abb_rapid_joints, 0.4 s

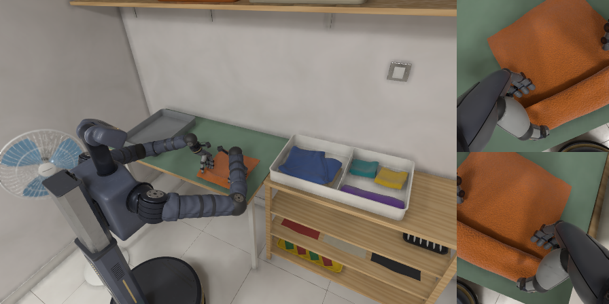R joints 65 36 -65 83 67 -77 40, 599 -161 803, -36 15 -92, 93 11 -34, 70, tips 15 4 124, 21 89 125, 4 89 125, -13 90 121, -28 92 108. L joints 62 18 -63 84 50 -87 67, 577 17 803, -32 -23 -92, -93 -11 35, 71, tips 15 -4 124, 21 -89 125, 4 -90 125, -13 -90 122, -27 -91 109. Torso joints 598. Base. Camera -283 -960 1880, 59 54 -60, 62 -78 -9
T_ROB_R: MoveAbsJ [65.0,36.2,-65.2,82.6,66.5,-76.8,39.9], vmax, fine, tool0;
T_ROB_R: g_MoveTo 70.5;
T_ROB_R: Set_thumb [14.7,3.7,124.1];
T_ROB_R: Set_index [21.1,89.1,125.4];
T_ROB_R: Set_middle [3.9,89.3,125.3];
T_ROB_R: Set_ring [-12.6,89.9,121.3];
T_ROB_R: Set_little [-27.9,91.9,108.3];
T_ROB_L: MoveAbsJ [61.8,17.7,-62.8,84.1,49.7,-87.4,67.4], vmax, fine, tool0;
T_ROB_L: g_MoveTo 70.9;
T_ROB_L: Set_thumb [15.2,-3.7,124.4];
T_ROB_L: Set_index [21.3,-89.3,125.5];
T_ROB_L: Set_middle [4.0,-89.8,125.3];
T_ROB_L: Set_ring [-12.7,-90.0,121.9];
T_ROB_L: Set_little [-27.3,-91.0,108.6];
Set_torso [598.1];
Set_base [0.0,0.0,0.0];

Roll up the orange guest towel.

T_ROB_R: MoveAbsJ [63.0,39.1,-64.8,89.1,63.0,-73.4,43.2], vmax, fine, tool0;
T_ROB_R: g_MoveTo 70.2;
T_ROB_R: Set_thumb [14.8,3.8,124.2];
T_ROB_R: Set_index [21.0,89.4,125.4];
T_ROB_R: Set_middle [4.0,89.6,125.3];
T_ROB_R: Set_ring [-12.6,90.1,121.3];
T_ROB_R: Set_little [-28.0,92.0,108.3];
T_ROB_L: MoveAbsJ [60.6,19.0,-64.2,89.6,44.6,-86.4,70.9], vmax, fine, tool0;
T_ROB_L: g_MoveTo 70.6;
T_ROB_L: Set_thumb [15.3,-3.7,124.4];
T_ROB_L: Set_index [21.3,-89.5,125.5];
T_ROB_L: Set_middle [4.0,-90.0,125.3];
T_ROB_L: Set_ring [-12.6,-90.2,121.9];
T_ROB_L: Set_little [-27.4,-92.3,108.5];
Set_base [-0.2,0.0,0.0];
